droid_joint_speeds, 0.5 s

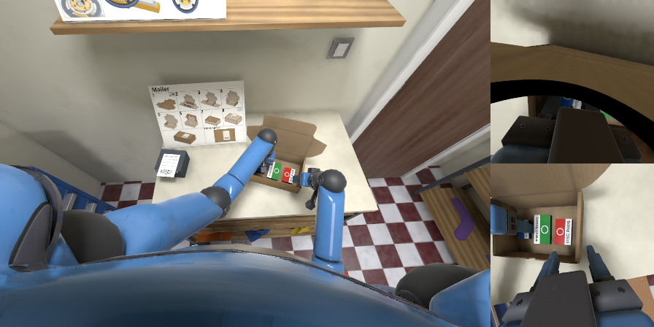R joints 0 -9 122 9 -88 0, 464 -172 106, 42 15 -90, 6 -99 -14, 55. L joints -26 28 63 -1 -91 18, 554 -1 19, 0 1 -100, -14 -99 -1, 39. Torso joints 744. Base. Head 8 60. Camera 104 22 825, 49 6 -87, 14 -99 1

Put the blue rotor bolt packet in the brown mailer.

[0.00, 0.00, 0.00, 0.00, 0.00, 0.00, 0.42, 0.00, 0.00, -0.01, 0.00, 0.01, 0.00, 0.42, 0.000, 0.000, 0.000, 0.000, 0.00, 0.00]
